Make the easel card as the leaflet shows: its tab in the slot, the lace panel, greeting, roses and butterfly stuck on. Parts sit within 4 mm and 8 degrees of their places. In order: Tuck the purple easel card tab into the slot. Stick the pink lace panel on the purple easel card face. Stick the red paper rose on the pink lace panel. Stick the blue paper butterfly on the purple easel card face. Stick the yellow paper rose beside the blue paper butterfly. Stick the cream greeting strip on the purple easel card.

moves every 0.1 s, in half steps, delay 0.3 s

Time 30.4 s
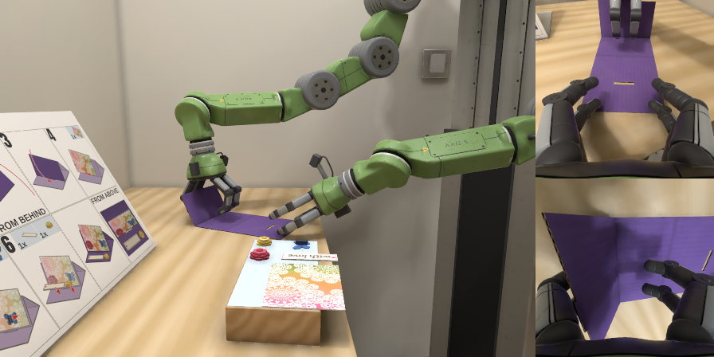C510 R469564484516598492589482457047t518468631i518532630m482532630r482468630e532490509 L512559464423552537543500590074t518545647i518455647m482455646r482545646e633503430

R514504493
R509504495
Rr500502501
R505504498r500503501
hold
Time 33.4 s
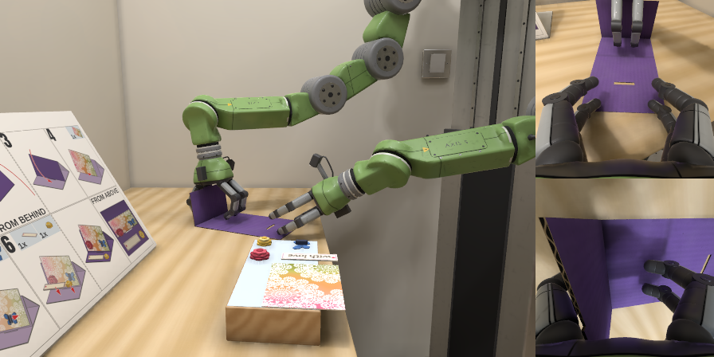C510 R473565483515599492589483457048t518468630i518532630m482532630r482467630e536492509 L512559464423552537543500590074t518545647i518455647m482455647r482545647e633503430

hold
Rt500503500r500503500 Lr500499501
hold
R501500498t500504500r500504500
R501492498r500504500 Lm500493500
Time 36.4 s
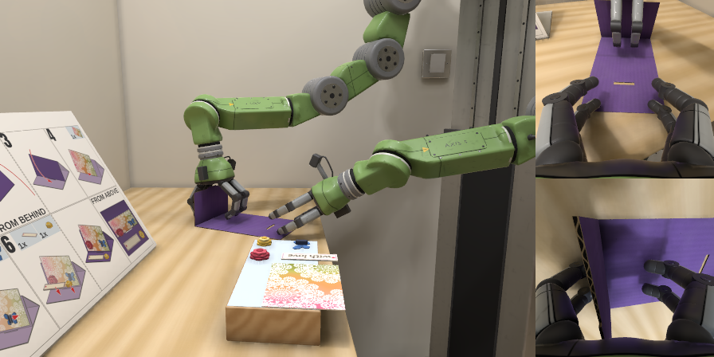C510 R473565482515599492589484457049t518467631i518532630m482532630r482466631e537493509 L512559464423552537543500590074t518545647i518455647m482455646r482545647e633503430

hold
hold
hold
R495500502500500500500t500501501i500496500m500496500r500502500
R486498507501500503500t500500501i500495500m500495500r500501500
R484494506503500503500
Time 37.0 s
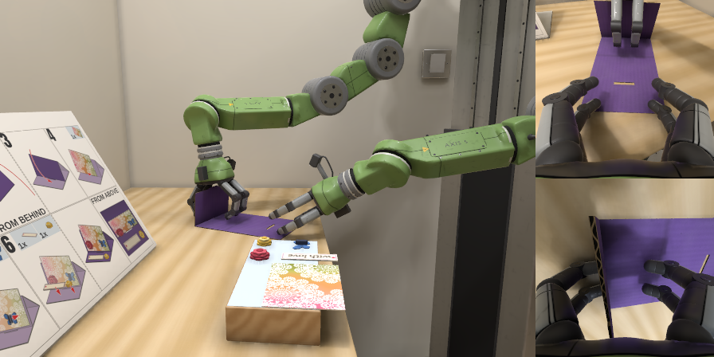C510 R473565483515599492589483457048t518468631i518532630m482532630r482467631e537493509 L512559464423552537543500590074t518545647i518455647m482455647r482545647e633503430

R489492506504500506500i500495500m500495500r500499500 Lr500500501
R492490503504500506500i500495500m500495500 Lm500493500
R494492504504500506500
R493492501504500506500i500495500m500495500
R493496501503500508500i500495500m500495500
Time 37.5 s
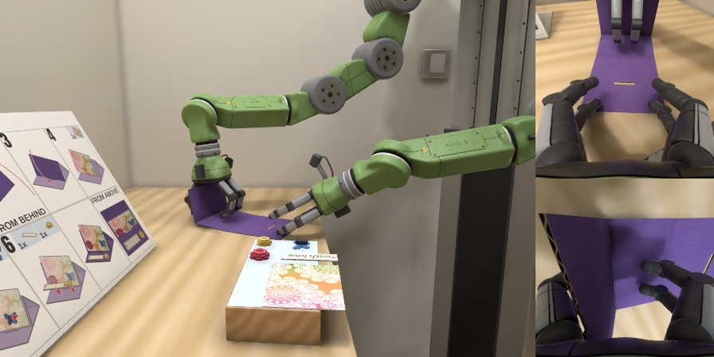C510 R470564484512599494589486457043t518468632i518527630m482527630r482468631e536492509 L512559464423552537543500590074t518545647i518455647m482455647r482545647e633503430

R493498501503500508500 Lr500501501
R495502502504500506500i500495500m500495500
R492502503504500506500i500495500m500495500
R492502503502500505500
R494502504502500505500i500495500m500495500
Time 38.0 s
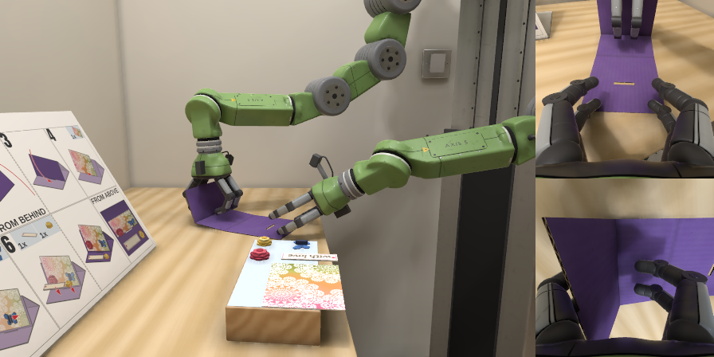C510 R469562484506600497590493457036t518468632i518520630m482520630r482468631e538493509 L512559464423552537543500590074t518545647i518455647m482455647r482545647e633503430

R494502504504500506500i500495500m500495500
R493502501502500505500
R493502501t500499500i500495500m500495500
Ri500495500m500495500
hold
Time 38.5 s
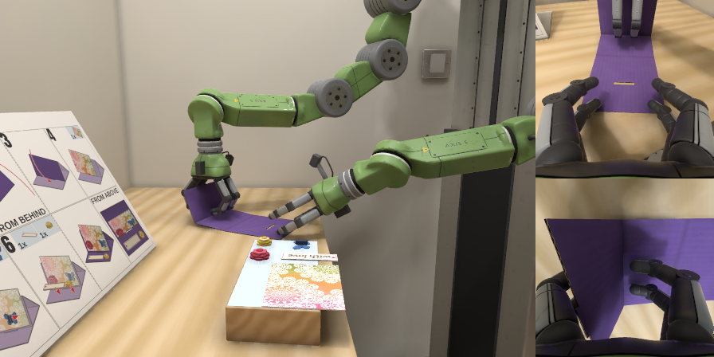C510 R467562485501600500590499457029t518468632i518513630m482513630r482468631e540494509 L512559464423552537543500590074t518545647i518455647m482455647r482545647e633503430

Ri500495500m500495500
Rt500502500i500498499m500498499r500504499
Rt500507498i500493495m500493495r500510496
Rt500504499i500498500m500498500r500505500 Lr500501500
Rr500504501
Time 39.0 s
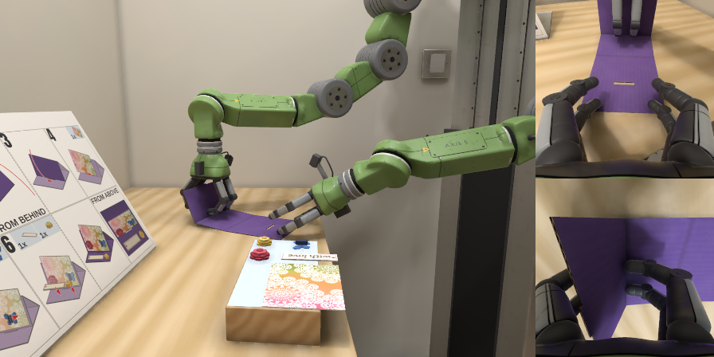C510 R466563486499600500590500457024t518467632i518507630m482507630r482468631e540494509 L512559464423552537543500590074t518545647i518455647m482455647r482545647e633503430

Ri500503503r500503502
Rr500504501
Rr500505500 Lr500501501
Rt500499500r500502500
Rt500499502i500494497m500495497r500505498
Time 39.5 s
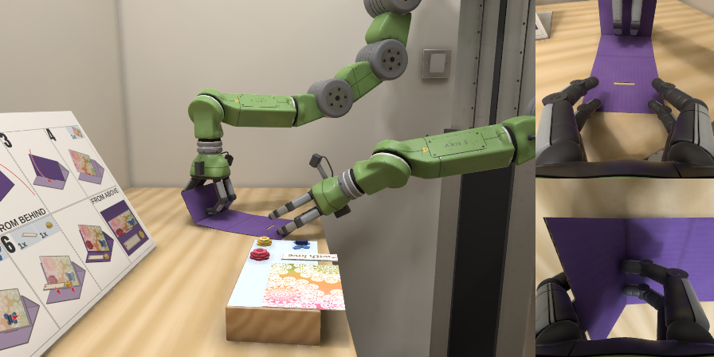C510 R466563486499600500590500457017t518471631i518504630m482504630r482475630e540494509 L512559464423552537543500590074t518545647i518455647m482455647r482545646e633503430

hold
Rt500500501
Rr500502499
Rm500497499
Rt500501499i500497498r500502499
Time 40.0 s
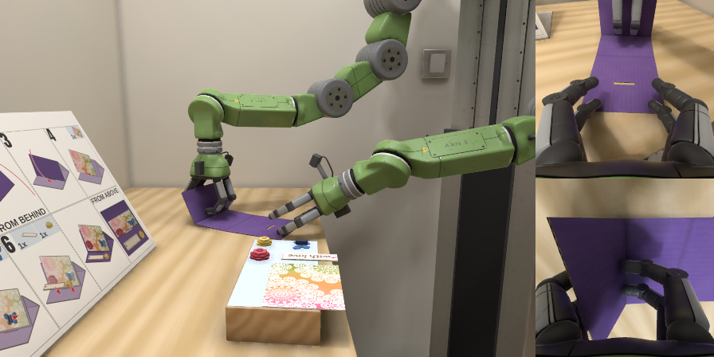C510 R467563485499600500590500457016t518470632i518502629m482502629r482481629e540494509 L512559464423552537543500590074t518545647i518455647m482455647r482545646e633503430

Rt500502499i500496498m500496498r500503499
Rt500502499i500496498m500495498r500504499
Rt500502499i500495497m500495497r500505498
Rt500502499i500494496m500494496
Rt500502499m500494496r500506497
Rt500502499i500493495m500493495r500507496
Rt500502499i500493495m500492495r500508496
Ri500492495m500492495
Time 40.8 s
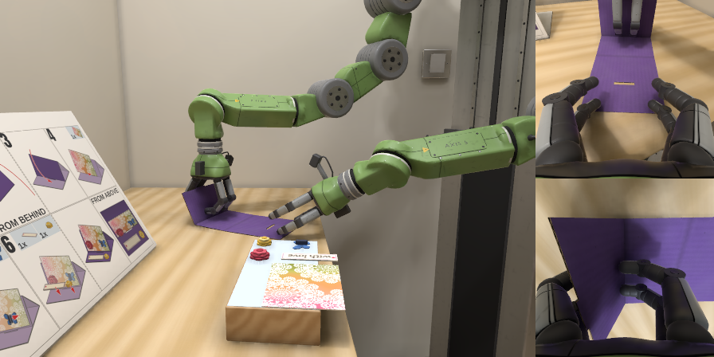C510 R467563485500600500590500456011t518474630i518500628m482500629r482482629e540494509 L512559464423552537543500590074t518545647i518455647m482455647r482545647e633503430

Rt500502500i500492495m500491494r500509496
Rt500502500i500491494m500490493r500510495
Rt500502500i500491494r500511495
Rt500502499i500490493m500490492r500511494
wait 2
Rm500490493
hold
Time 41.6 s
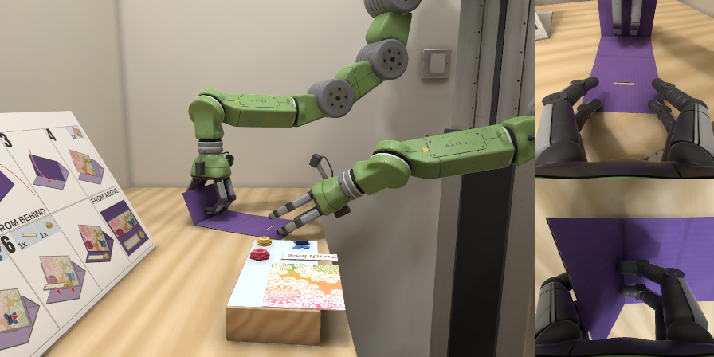C510 R467563485500600500590500456005t518478629i518499628m482499628r482482629e540494509 L512559464423552537543500590074t518545647i518455647m482455647r482545647e632503430

L508526501
hold
R497500503 Lm500495500
Rm500491494 L507526499m500496500
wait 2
Lm500496500
hold
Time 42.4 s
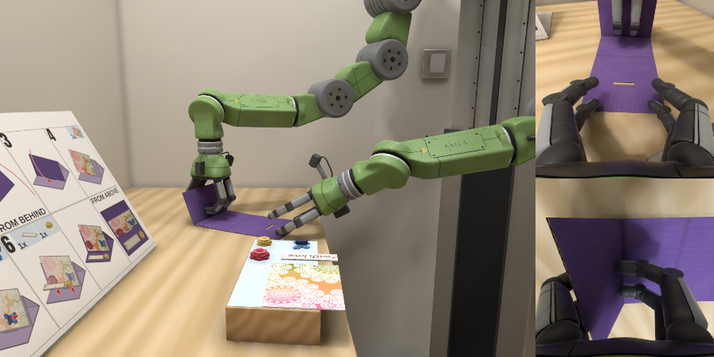C510 R467563485500600500590500456004t518479629i518498627m482498627r482482629e540494509 L512559464423551537543500590074t518545647i518455647m482454647r482545647e632503430

hold
Lm500497501
hold
hold
hold
Lm500497500
hold
hold
Lm500498500
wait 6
Lm500499501
Lr500499500
hold
Lr500499500
hold
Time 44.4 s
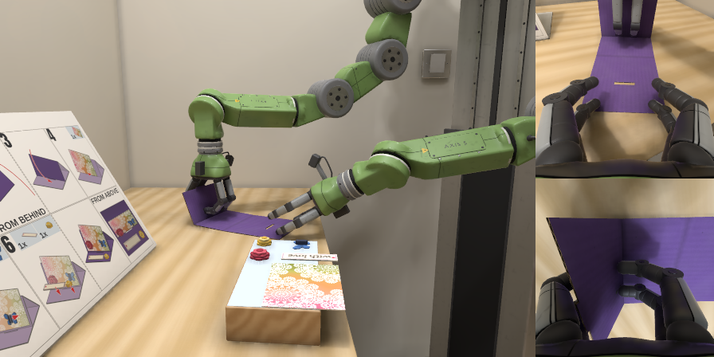C510 R467563485500600500590500456004t518479629i518498627m482498627r482482629e540494509 L511559464423551537543500590074t518545647i518455647m482454646r482546647e632503430

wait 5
Lm500499501r500498501
hold
hold
L508526501
Lm500499500
Lm500500499
hold
Lr500498501
Lm500501501
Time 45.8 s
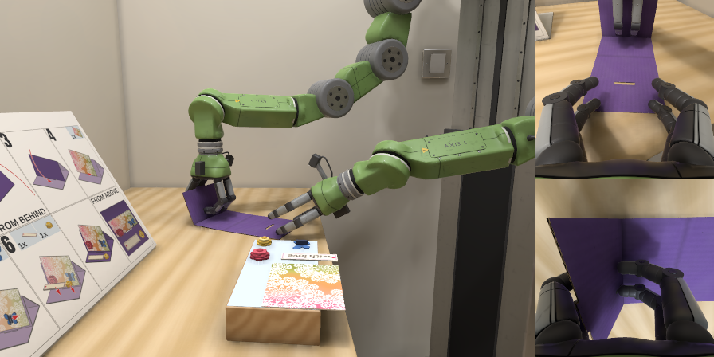C510 R467563485500600500590500456004t518479629i518498627m482498627r482482629e540494509 L511559464422551537543500590074t518545647i518455647m482454647r482546647e632503430

Lm500501501
hold
Lm500501501r500498500
Lm500502501
hold
hold
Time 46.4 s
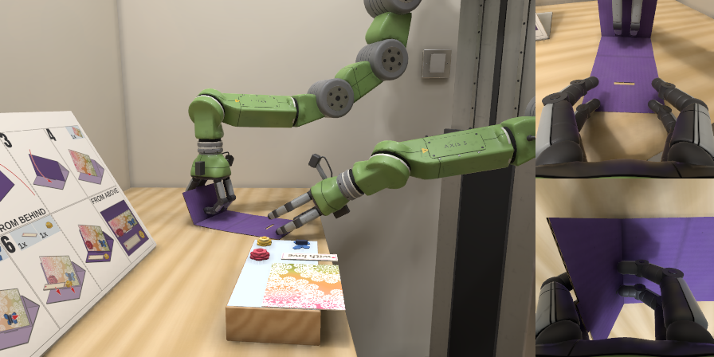C510 R467563485500600500590500456004t518479629i518498627m482498627r482482629e540494509 L511559464423551537543500590074t518545647i518455647m482454646r482545647e632503430

Lr500497501
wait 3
Lm500502500
hold
hold
Lr500496500
Lm500503500
hold
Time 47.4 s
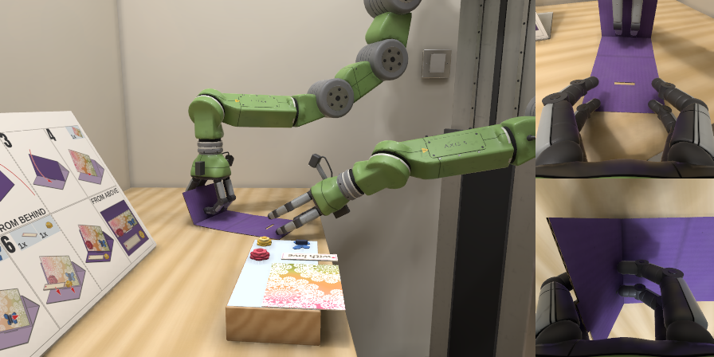C510 R467563485500600500590500456004t518479629i518498627m482498627r482482629e540494509 L511559464423551537543500590074t518545647i518455647m482454647r482546647e632503430

hold
Lm500503501
hold
Lm500504501r500496501
hold
hold
hold
Lr500495501
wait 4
Lm500505500r500495500
hold
hold
hold
R497496501
R499492502
R502486501
R503480499
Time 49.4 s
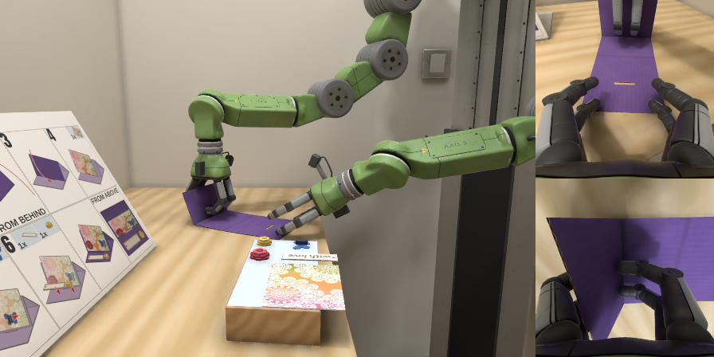C510 R467563485500600500590500456004t518479629i518498627m482498627r482482629e540494509 L511559464423551537543500590074t518545647i518455647m482454647r482546647e632503430

R505474498i500492494 Lr500494501
R509470495r500511495
R513468495 Lm500505501
R517468492
R520468489
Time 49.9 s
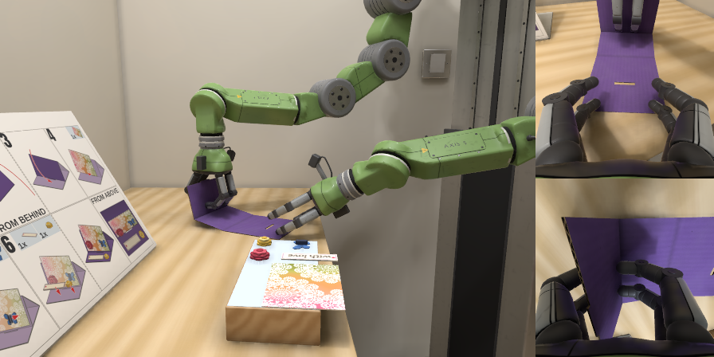C510 R468559485499600500590500456003t518479629i518498627m482497627r482482628e541494509 L511559464423551537543500590074t518545647i518455647m482455646r482546646e632503430

R523470488 Lm500506500r500493500
R522476490
R522482490
R519486491
R514492493
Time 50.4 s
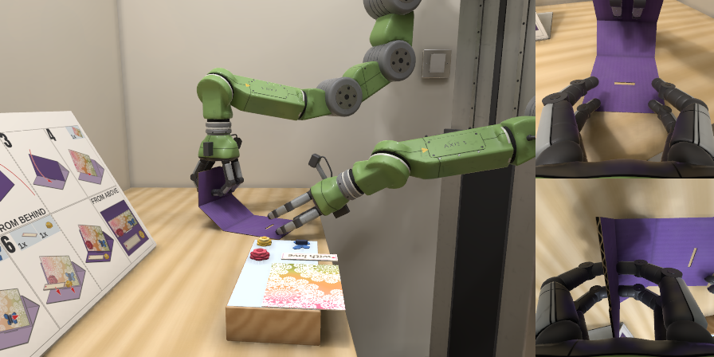C510 R473551482499600500590501456002t518479629i518497627m482497627r482483628e545493509 L511559464423551537543500590074t518545647i518455647m482455647r482546647e632503430

R508496497
hold
hold
hold
hold
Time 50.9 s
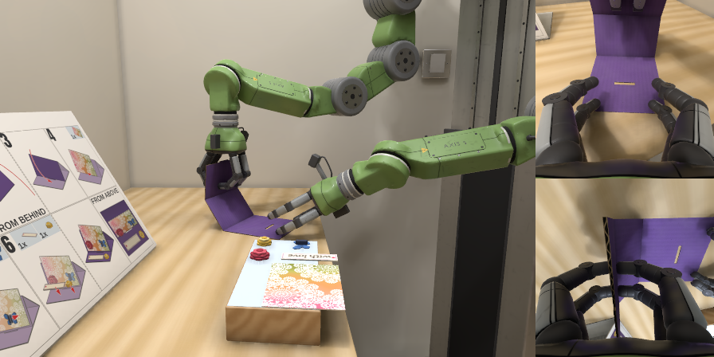C510 R477547480499600500590501456002t518479629i518496627m482496627r482482628e548493509 L511559464423551537543500590074t518545647i518455647m482454646r482546646e632503430

Lr500492501
Lm500507501
hold
hold
Lm500507500r500492500
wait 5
Lm500508500
Rt500500501
Rt500498501i500499497m500499497r500508497 Lr500491500
R499504502t500494503i500516503m500516503r500498501
R497504501500500496500t500491503i500527504m500527504r500489503
R497506503498500495500t500491502i500532504m500531504r500486503
R495504502498500495500i500524502m500524502r500485502
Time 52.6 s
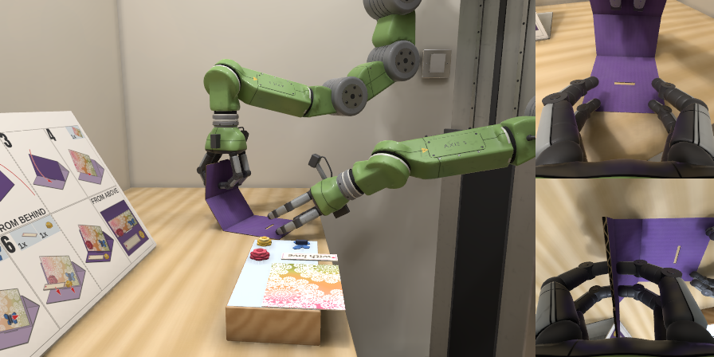C510 R477547480499600500590501456003t518478629i518497626m482497627r482482628e548493509 L511559464423551537543500590074t518545647i518455647m482455647r482546647e632503430

R494508504496498494500m500514500r500490500
R489508504495498491500
R489512504496500489500r500501500
R489512506496500489500t500501499
R489510506495500491500 Lm500509500
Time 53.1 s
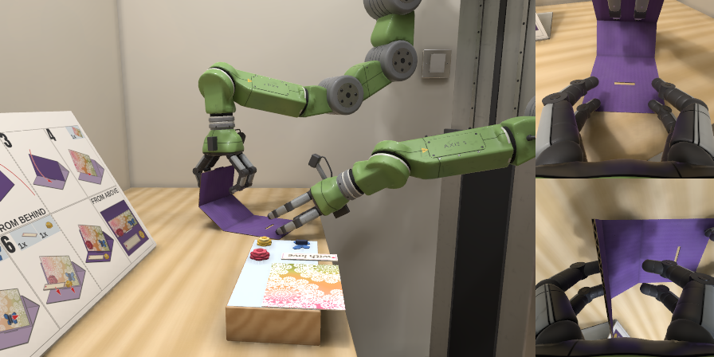C510 R476549481504600497590495457047t518467632i518531631m482530631r482466631e546492509 L511559464423551537543500590074t518545647i518455647m482454647r482545647e632503430

R491508505495500491500t500501499r500502500
R494508504497500492500 Lr500490500
R495506502498500495500
R496504500497500497500
hold
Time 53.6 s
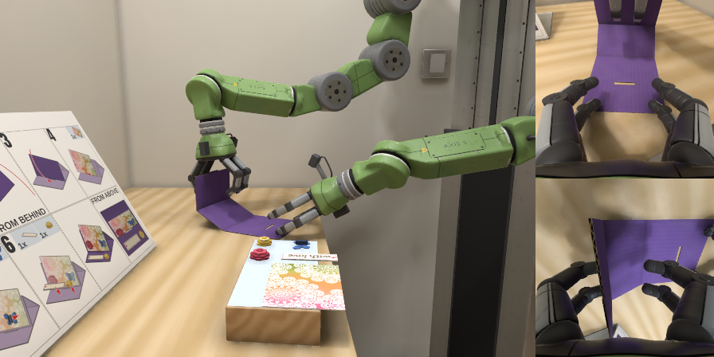C510 R474551482513599494589485457047t518468631i518532631m482532631r482468631e539490509 L511559464423551537543500590074t518545647i518455647m482454647r482546647e632503430

hold
hold
R494514504498500495500
R491526505496500489500
R492528503493500486500e466482503 Lm500510500
